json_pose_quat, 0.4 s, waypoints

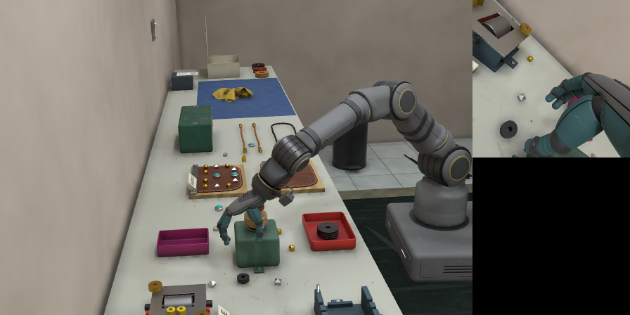R 571 280 105, 0 0 -100, 100 -6 0, 54, tips 13 6 105, 20 73 106, 5 72 106. Base. Camera 529 1331 691, 4 -93 -35, -100 -3 -4
{"arm": {"position": [0.571, 0.280, 0.105], "rotation": [0.000, -0.726, -0.687, 0.002], "gripper": 0.054, "thumb": [0.013, 0.006, 0.105], "index": [0.020, 0.073, 0.106], "middle": [0.005, 0.072, 0.106]}, "base": [0.000, 0.000, 0.000]}

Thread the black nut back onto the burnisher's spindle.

{"arm": {"position": [0.574, 0.287, 0.039], "rotation": [0.000, -0.726, -0.688, 0.002]}}
